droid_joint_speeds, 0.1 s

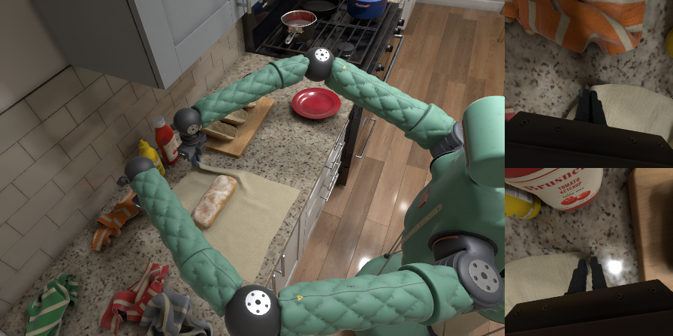R joints 112 14 -108 69 -71 83 -120, 944 29 473, 10 -1 -100, -14 -99 0, 10. L joints 111 34 -107 71 104 -85 27, 977 255 473, 10 -1 -100, -14 -99 0, 3. Torso joints 451. Base. Camera 411 681 1366, 27 -58 -76, -94 -33 -8

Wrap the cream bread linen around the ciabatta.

[0.22, 0.14, -0.01, 0.42, -0.24, -0.23, 0.32, 0.94, 0.26, 0.21, -0.12, 0.37, -0.01, 0.34, 0.13, 0.99, -0.017, 0.000, 0.000, 0.00]
